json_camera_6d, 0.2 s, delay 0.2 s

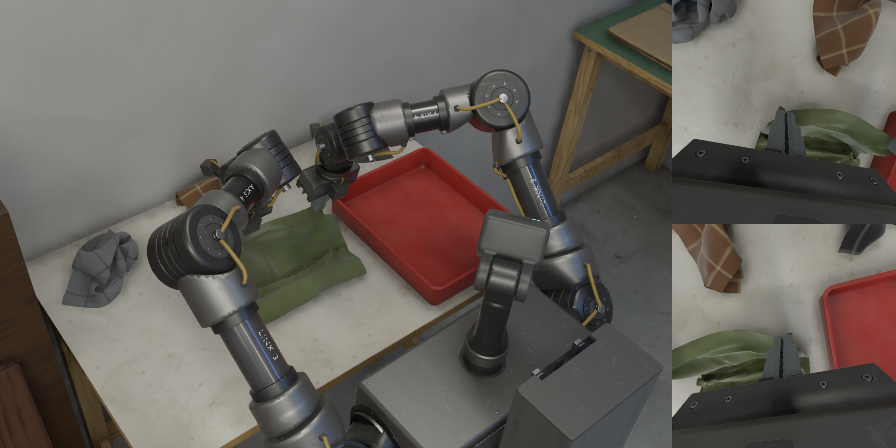R -35 -40 1639, -21 52 83, 80 -39 45, 2. L -190 22 1549, -22 51 83, 80 -40 45, 2. Base. Camera 1212, 3 -72 -69
{"right": {"position": [-0.035, -0.040, 1.639], "rotation": [-0.558, -0.760, 0.333, 0.802, -0.391, 0.453], "gripper": 0.002}, "left": {"position": [-0.190, 0.022, 1.549], "rotation": [-0.561, -0.762, 0.324, 0.799, -0.397, 0.452], "gripper": 0.002}, "base": [0.000, 0.000, 0.000]}

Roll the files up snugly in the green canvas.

{"right": {"position": [-0.014, -0.034, 1.606], "rotation": [-0.540, -0.799, 0.267, 0.802, -0.391, 0.453], "gripper": 0.000}, "left": {"position": [-0.168, 0.031, 1.514], "rotation": [-0.543, -0.797, 0.263, 0.800, -0.396, 0.451], "gripper": 0.000}, "base": [0.000, 0.000, 0.000]}
